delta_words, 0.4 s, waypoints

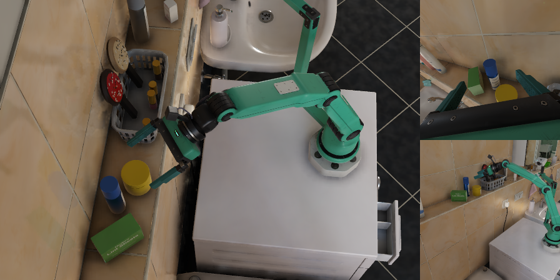R -163 1356 606, -81 40 -44, -48 0 88, 110. Camera 1969, -1 90 44, 100 1 0

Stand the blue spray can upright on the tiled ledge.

R right 18 up 25 away 11 tipaway 0
